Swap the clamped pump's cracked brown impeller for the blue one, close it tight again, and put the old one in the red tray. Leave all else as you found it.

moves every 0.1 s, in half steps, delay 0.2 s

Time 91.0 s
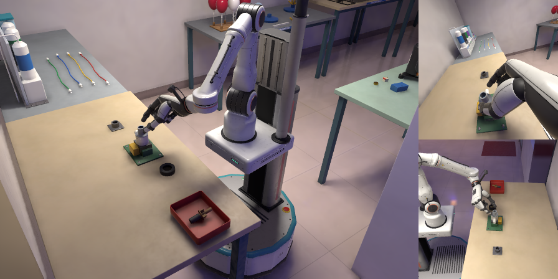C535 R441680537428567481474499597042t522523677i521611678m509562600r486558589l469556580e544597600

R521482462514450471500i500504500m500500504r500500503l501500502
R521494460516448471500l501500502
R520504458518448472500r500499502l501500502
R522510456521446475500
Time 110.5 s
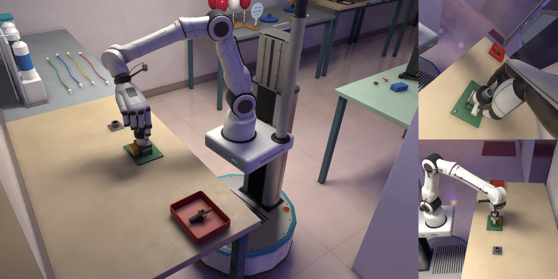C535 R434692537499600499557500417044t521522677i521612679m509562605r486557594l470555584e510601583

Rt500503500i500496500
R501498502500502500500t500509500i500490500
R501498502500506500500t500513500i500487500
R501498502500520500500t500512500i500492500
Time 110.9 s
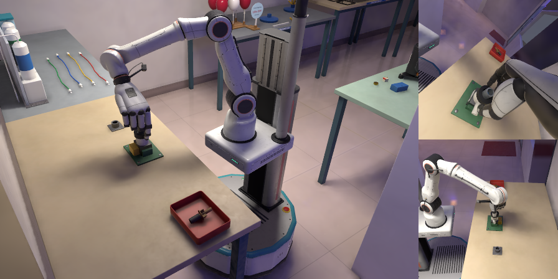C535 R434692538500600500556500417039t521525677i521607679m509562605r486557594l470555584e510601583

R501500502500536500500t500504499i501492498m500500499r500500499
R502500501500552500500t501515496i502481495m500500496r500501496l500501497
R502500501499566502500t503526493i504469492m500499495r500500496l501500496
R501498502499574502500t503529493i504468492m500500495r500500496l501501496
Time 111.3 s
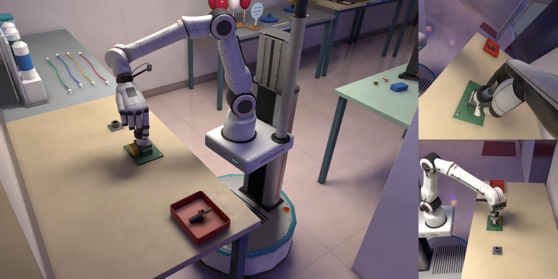C535 R434692537501600500532500405033t521529677i521604678m509562604r486557593l470555584e516599585

R501498504499574502500t503531492i504467491m500500495r499500496l501501496
R501498504499570504500m500500496r499500496
R501498504501566504500m500500496r500501496l500501497
R501498502501560502500t503530493m500500496r500501496l500501497
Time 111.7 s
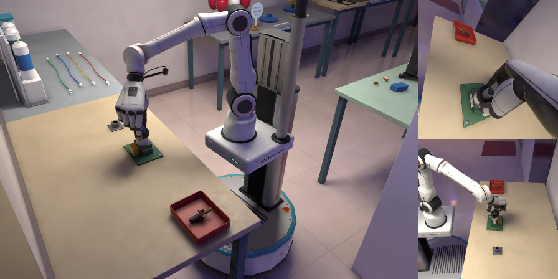C535 R434692537501600500478500402031t521530676i522603678m509562597r486557587l470557578e533597589

R501498502501556502500
R501498504501550502500m500500496r500501496l500501497
R501500504501544502500
R501500504501540502500m500501497l500501497
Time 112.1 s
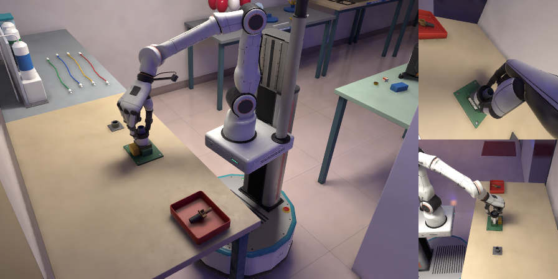C535 R434692537501600500439501420031t522530676i522604678m509562593r486558583l470558575e545597591

R501500504501538502500m500502498r499502498
R501500504503536503500
R503500505504532501500
R502502507502530501500
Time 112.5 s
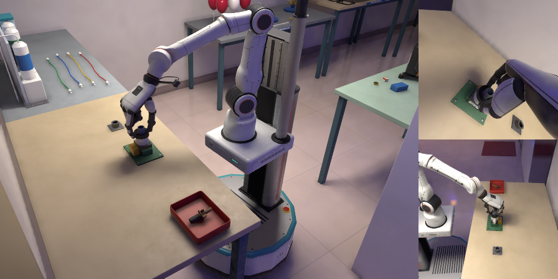C535 R434692537500600500419500442032t523530676i522603678m509564590r486560580l469559572e551597594

R502502507502530501500
R503502505502530501500
R503502505502530499500
R502502507502530499500t500529492r500501499
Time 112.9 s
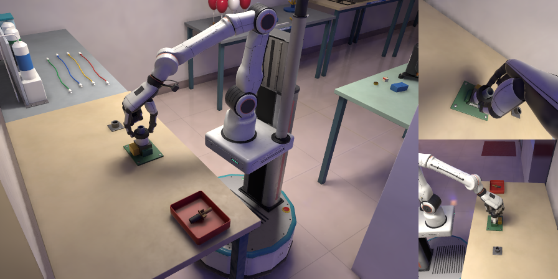C535 R434692537500600499407500462032t524530676i522604678m509564589r486560580l469559572e553598597

R502502507504534499500
R502502507504538499500
R502502507502542499500
R502502507502550499500
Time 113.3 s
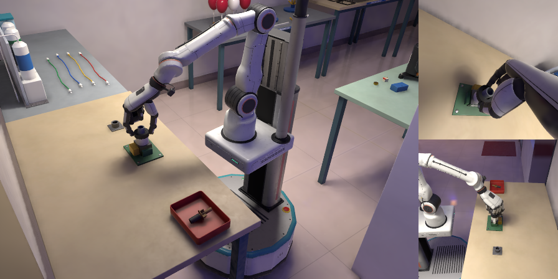C535 R434692537500600500401500487032t524530676i522603678m509564589r486561579l469559572e552598598

R502502507502558499500t498529492
R502502507502570499500
R502502507503580497500
R503502505505586497500
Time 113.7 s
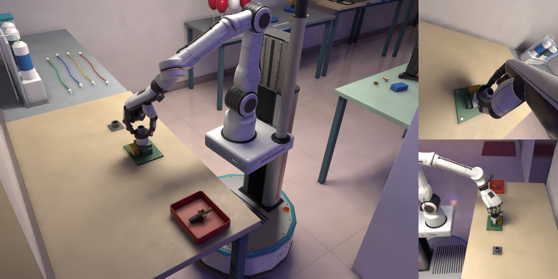C535 R434692537500600498405500531032t524530676i522603678m509564589r486561579l469559572e545597595

R503502505505590497500
R503502505503592497500
R503502505502594494500
R503502503502594494500
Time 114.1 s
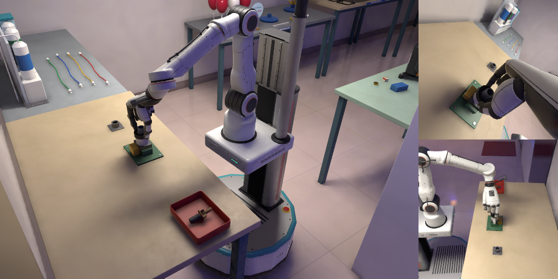C535 R434692537499600499445500584033t523528676i522602678m509564589r486561579l469559572e530597581

R503500503501592496500t499532493i503470492
R504500501501594496500
R504500501499592496500
R502502501499592496500t500533492
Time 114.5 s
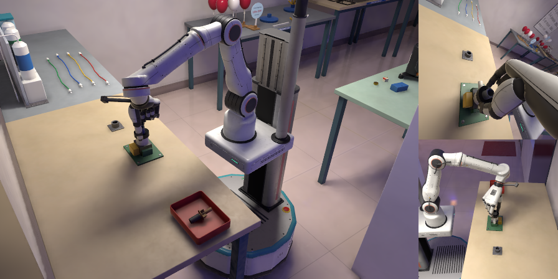C535 R434692538499600500514500599033t522528677i522601678m509564589r486561579l469559572e513603568

R502500501499592496500
R502500499499592498500
R502500499499590498500
R502500499497586497500
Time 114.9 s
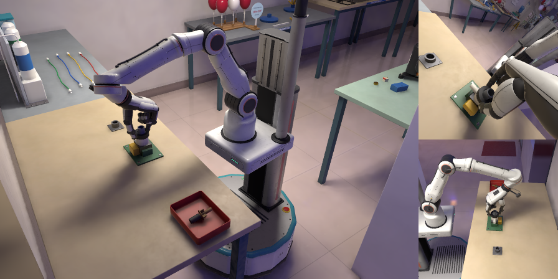C535 R434692538499600501575500566033t520529676i522602678m509564589r486561579l469559572e500609565

R501500498496578499500
R500498500498560499500
R500498500498542501500t503531492
R501498498498522501500
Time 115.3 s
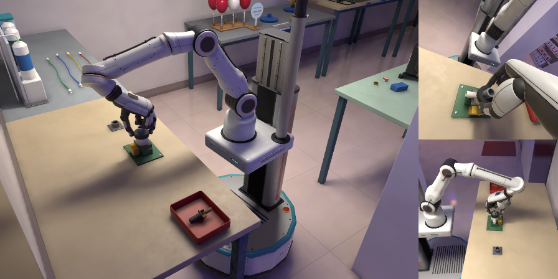C535 R434693538501600501599499513033t520529676i522602678m509564589r486561579l469559572e495611569

hold
hold
R500498500498498501500
hold
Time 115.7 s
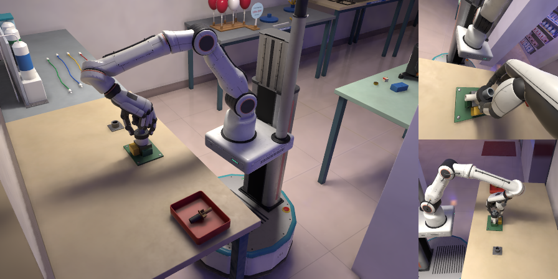C535 R434693538500600500600500502033t522529676i522602678m509564589r486561579l469559572e495610571

Rt501524495i503476494
R500498500499496502500t500508499i501492499
R500498500499494502500t500499500i500501500
R502498501499492502500t500499500
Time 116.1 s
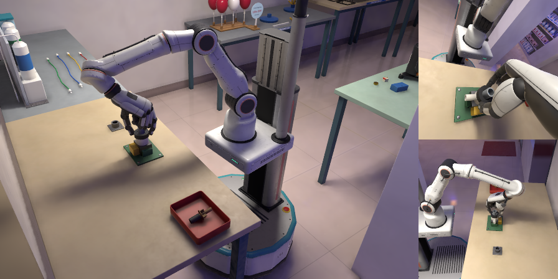C535 R434693538500600500600500503033t522529676i522603678m509564589r486561579l469559572e495610571

R502500501499490502500t500498500i500501500
R502500501500478500500t499498500i500501500
R501500502500464500500t499495500i500505500m500499502r500499502l500499502
R501500502499444502500t499494500i500506500m500499508r500496504
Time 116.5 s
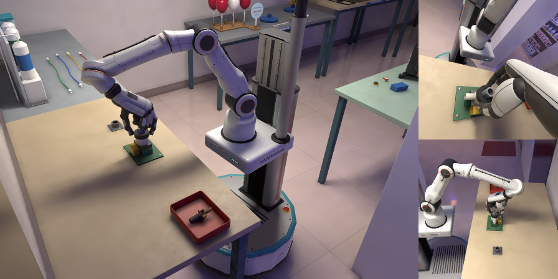C535 R434693537500600499599500512037t523526677i522605678m509564589r486561579l469559572e495610570

R501500502501426502500t499496500m500499508r500497509l501497507
R502500501502414501500i499502500m500500509r500499506l501498505
R501500502502408501500m500500508r500500504l502497505
R501498502501406502500t500501500m500499507r500500503l501498504
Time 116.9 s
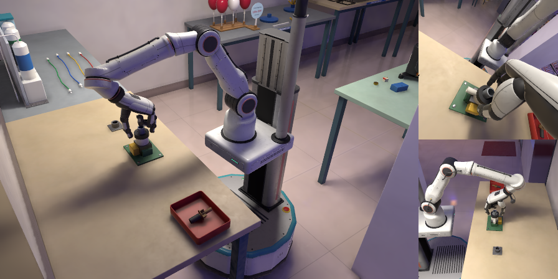C535 R434693537500600498580501560044t521521677i522611678m509562598r486557587l469556578e499609566

R503496503503406503500
R501496502503406503500r500500503l500500503
R501498502502408501500r500500503
R501498504501408502500r500500503l500501502
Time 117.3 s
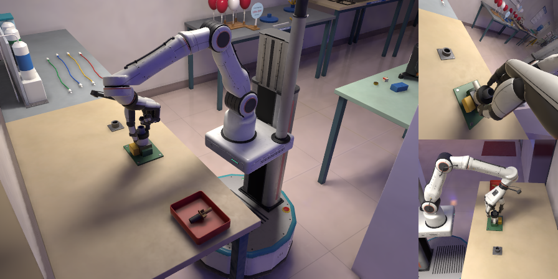C535 R434693537501600499522501598043t521522677i521611678m509561605r486557590l470554582e511604567

R501496504501406502500
R501496502499408502500l500501501
R501496502499408502500
R501496502499408504500
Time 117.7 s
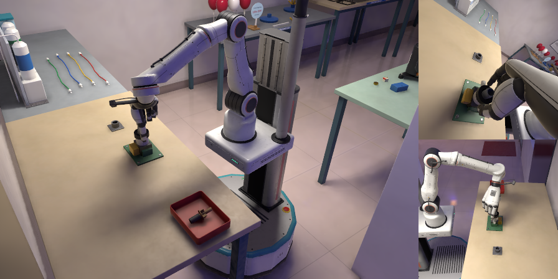C535 R434693538502600500454501589043t521522677i521611678m509561605r486557593l469555584e526598578

R501496502499408504500
R501498502497412503500
R501498502497416503500
R501496502497426503500
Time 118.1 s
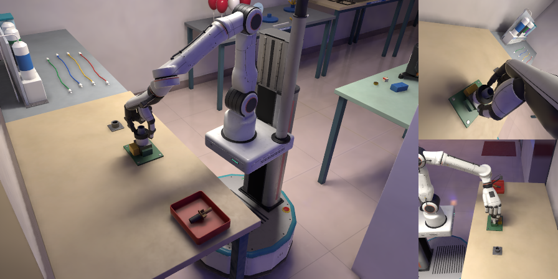C535 R434693537502600501408501538043t521522677i521611678m509561605r486557593l469556584e541596592

R501496502497438503500
R501496502497450503500
R500498500498456501500
R500498500498462501500
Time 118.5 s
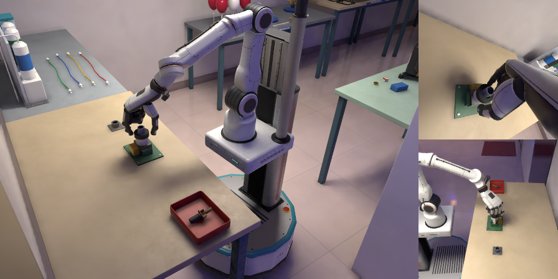C535 R435693538501600501400501491043t521522677i521611678m509561605r486557593l469556584e551598597

R499498502498466501500
R499496502498468501500
R499498502499468502500
R499498502499470502500
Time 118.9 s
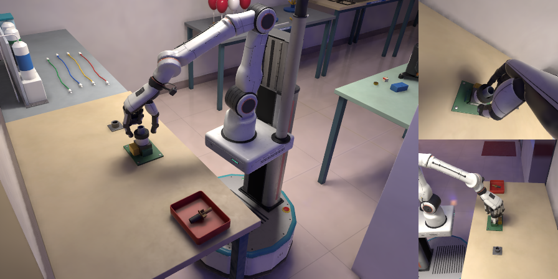C535 R435693537501600501407501464043t521522677i521611678m509561605r486557593l469556584e553598597

R499498502498470501500
R500498500498470499500
R500498500498470499500
R500500500498466499500
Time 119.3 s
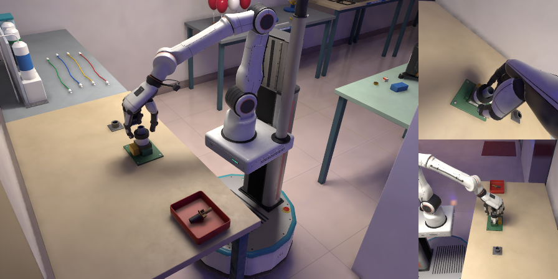C535 R434692538500600501417501444043t521522677i521611678m509561605r486557593l469556584e552597595

R499500502498464499500
R498498501498462499500
R499498502498458499500
R500498500500452500500
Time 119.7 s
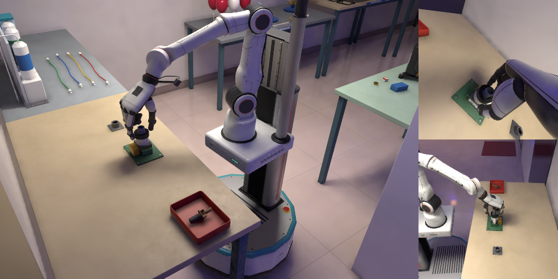C535 R434692538500600501436500423043t521522677i521611678m509561605r486557593l469556584e547597592

R500500500500448500500
R499502502499442498500
R499502502499436498500
R499500502501432498500
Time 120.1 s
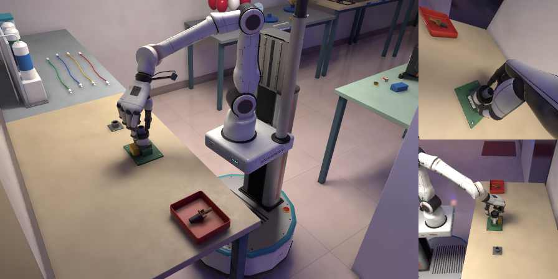C535 R434692537498600500471500404043t521522677i521611678m509561605r486557593l469556584e537596589

R501500502501428498500
R501502502501426496500
R499502502503428497500
R499500502503442497500
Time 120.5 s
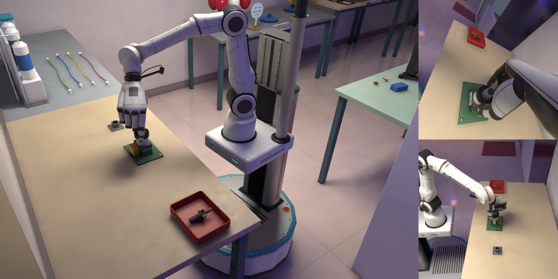C535 R434692538498600499526500403043t521522677i521611678m509561605r486557593l469556584e520598586

R502500501503458497500
R501502502503476497500
R501502502
hold
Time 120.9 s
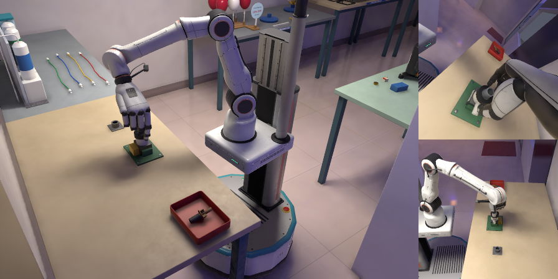C535 R434692538498600499556500417043t521522677i521611678m509561605r486557593l469556584e510601583

hold
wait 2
R502498501500502500500t500506500i501493500
R502498501500506500500t500512500i501488500
R502498501500520500500t500512500i500487500
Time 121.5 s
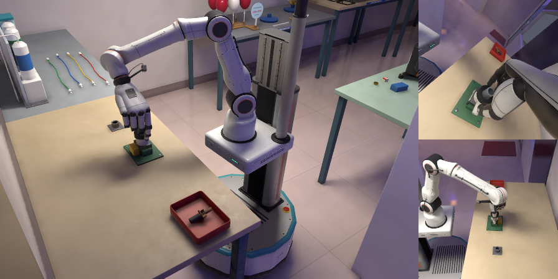C535 R434693538499600500556500417043t521522677i521611678m509561605r486557593l469556584e510601583

R501500502500536500500t500505500i500498499
R501500502500554500500t501509498i501488497m500500498r500500499l501500499
R501500502499568502500t502521495i503476494m500500496r500500496l501501496
R502498501499574502500t503529492i504467491m500500495
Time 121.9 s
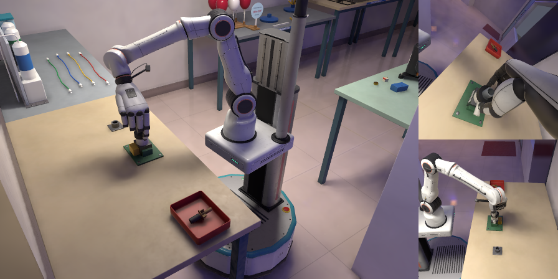C535 R434693538500600501538501408033t521529677i521605678m509561605r486557593l469556584e516599585

R501498502499574502500m500500495r500500496l501501496
R501498502499570504500t503530492i504467491m500500495r500500496l501501497
R501498502499564504500m500500496r500500496l501501497
R501498502499560504500m500500496r500501496l500501497
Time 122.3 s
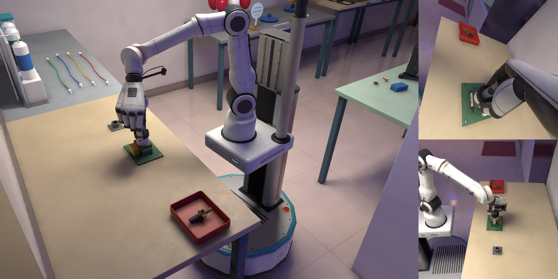C535 R434693537502600501484501401030t521531676i522603678m509561599r486557589l470557580e533597589

R501498502501556504500m500500496r500501496l500501497
R501498502501550502500m500500496r500501496l500501497
R501500502501544502500t502529493m500501496r499501496l500501497
R501500502501540502500
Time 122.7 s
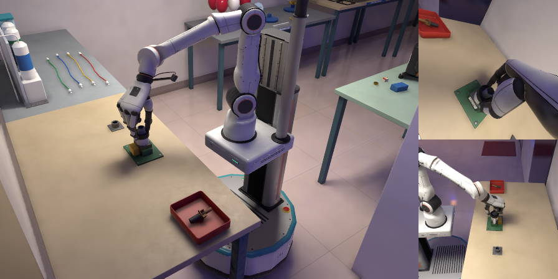C535 R434693537501600500443501418030t522531676i522603678m509562594r486558584l470558575e545597592

R501500504501538502500
R501500504502534501500m500502498r500502499l500500499
R501500504502532501500
R501500504502530501500
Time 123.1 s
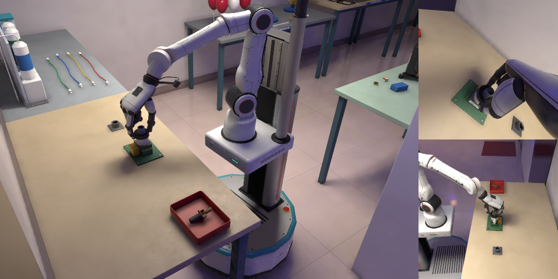C535 R434693537501600500421500439031t522531676i522603678m509563590r486559581l469559573e551597594

R503502505502528501500r499502499
R501502504504530501500
R501502504504530501500
R503502505502532501500
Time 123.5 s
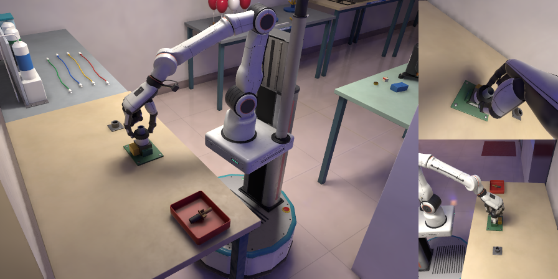C535 R434693537500600499409500459032t523531676i522603678m509564589r486561580l469559572e553598596

R503502505502534499500
R501502504502538499500
R500502506502542499500
R502502507502548501500
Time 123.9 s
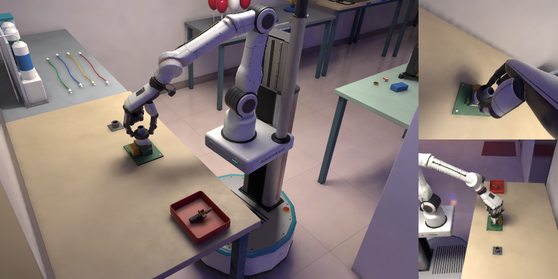C535 R434693537500600500401500483032t523531676i522603678m509564589r485561579l469559572e551598598

R501502504504558499500
R501502504504570499500
R501502504502580499500t499530492
R501502504502588499500
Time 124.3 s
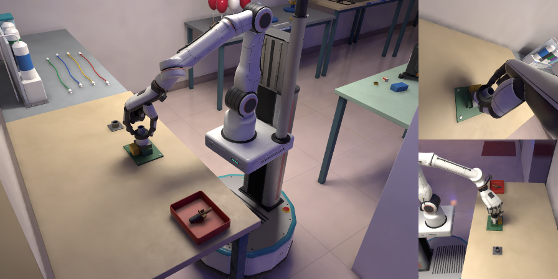C535 R434693537500600499403500523032t524530676i522603678m509564589r485561579l469559572e544597595

R501502504503590497500
R501502504503592497500
R501502502504592495500
R501502502502592494500
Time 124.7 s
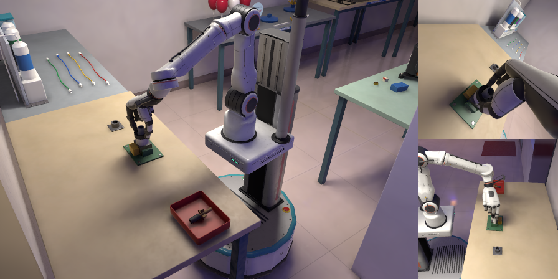C535 R434693537499600499438500579032t523529676i522602678m509564589r485561579l469559572e529597581

R501502502501594496500
R501500502501594496500
R501500502501592496500i503470492
R501500502499592496500
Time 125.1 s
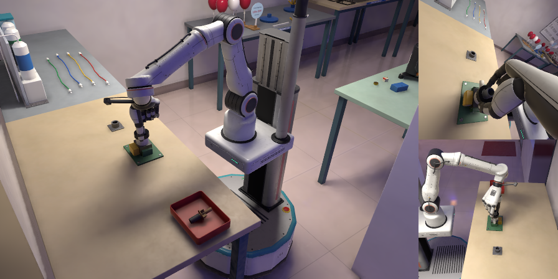C535 R434693537499600500504500600033t522529676i522602678m509564589r485561579l469559572e513603568

R502500501499592498500
R502500501499594498500
R502500501499592498500
R502500501497586497500
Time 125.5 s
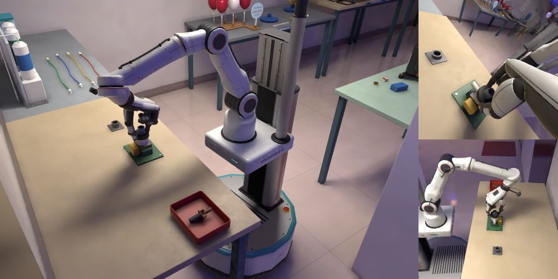C535 R434693538499600500568500573032t521530676i521602678m509564589r485561579l469559572e500609565

R500498500496578499500
R500498500498562499500
R502498501498544499500
R502498501496522501500
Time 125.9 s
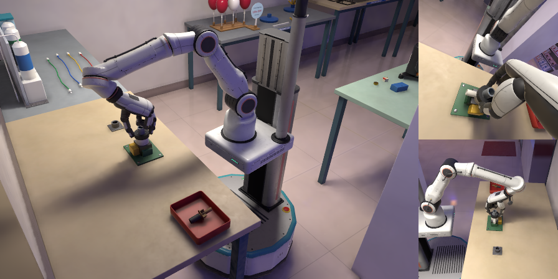C535 R434693538500600501598500518032t521530676i521603678m509564589r485561579l469559572e495611569

R500498500498506501500
hold
hold
R502498501498496499500t500523495i503476494
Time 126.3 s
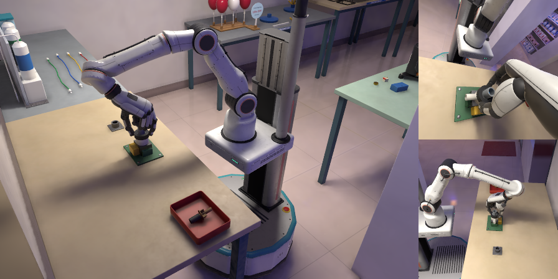C535 R434693538500600500600500503032t521530676i521603678m509564589r485561579l469559572e495610571

R502498501498494499500t500508499i501492499
R500498500500494500500t500499500i500501500
R500498500500492500500t500499500i500501500
R502500501499480502500t499498500i500501500
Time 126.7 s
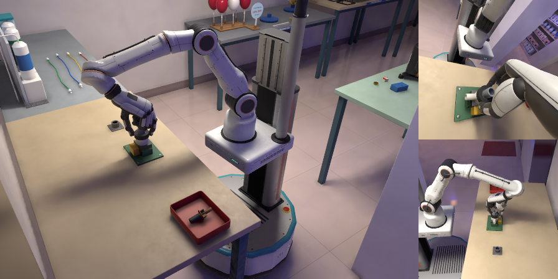C535 R434693538500600500600500505033t522529676i521603678m509564589r485561579l469559572e495610571

R502500501499464502500t499498500i500501500
R502500501500442500500t499494500i500505500m500499503r500499502l500499502
R502500501502426501500t500494500i501507500m500499508r500500505
R501500502502416501500t500496500i501505500m500499508r500499506l501497507
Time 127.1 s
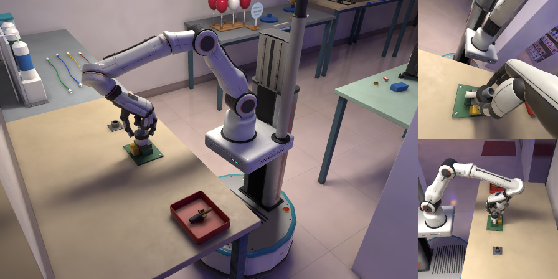C535 R434693537500600499597501525037t521527676i521606678m509564589r485561579l469559572e496610568

R503498503502408501500i500501500m500500509r501495507l501499504
R503498503501408502500m500499508r501496506l502497505
R501498502501408502500m499499507r500498506l501498504
R501498502503408503500r500501505l501498504
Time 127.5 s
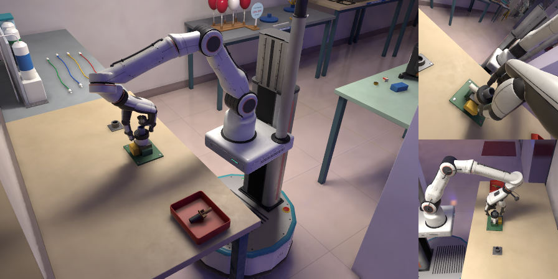C535 R434693537501600498561501579044t521522676i521612678m509563599r486557587l469557578e504607565

R501498502503406503500m500500502r500500503
R503496503501406502500r500500502l500501502
R501496502499406502500
R501496502499408502500l500501502
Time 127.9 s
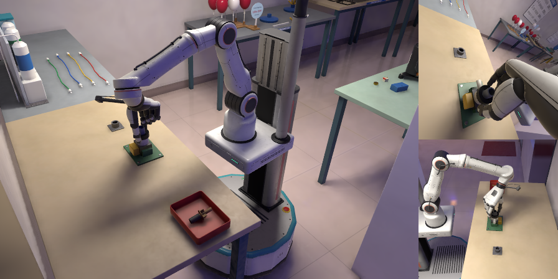C535 R434694537501600499495501600044t521522676i521611678m509562605r486557593l470554583e518601572

R501496502501408502500
R501496502499408504500
R501498502499410504500
R503498503497414503500
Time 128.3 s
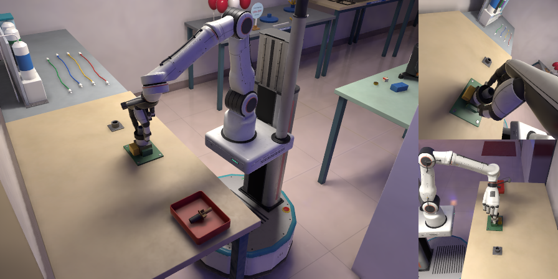C535 R434694537502600501431501572044t521522676i521611678m509562605r486557594l470555585e534597586

R501496502498418501500
R501496504497428503500
R501498502497438503500
R501496502497450503500
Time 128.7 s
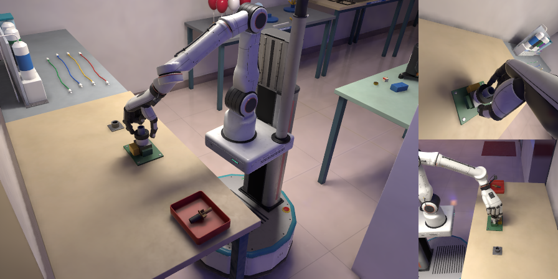C535 R434694537502600501401502516044t521522676i521611678m509562605r486557594l470555585e547597596

R499496502498456501500
R499498502498462501500
R499498502498468501500
R499498502498470501500
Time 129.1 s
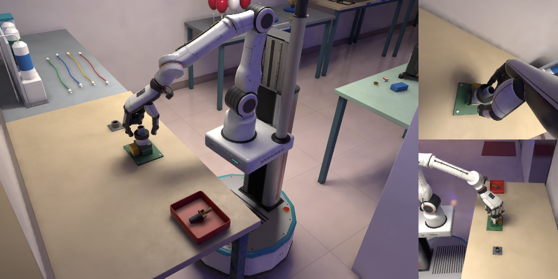C535 R435694537501600501402501479044t521522676i521611678m509562605r486557594l470555585e552598597

R499498502498470501500
R500498500498470499500
R500498500500470500500
R500498500500470500500
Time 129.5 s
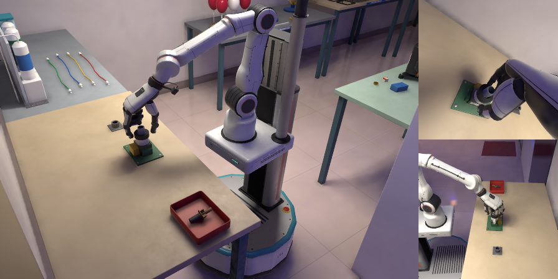C535 R435693538500600501410501456044t521522676i521611678m509562605r486557594l470555585e552598596

R499498502498470499500
R499500502498466499500
R498500499498464499500
R498498499498462499500
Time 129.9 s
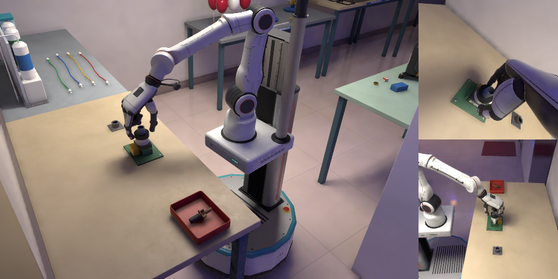C535 R434693538500600501423501436044t521522676i521611678m509562605r486557594l470555585e550597593

R499498502498458499500
R499498502498452499500
R500500500498448499500
R500502500501442498500
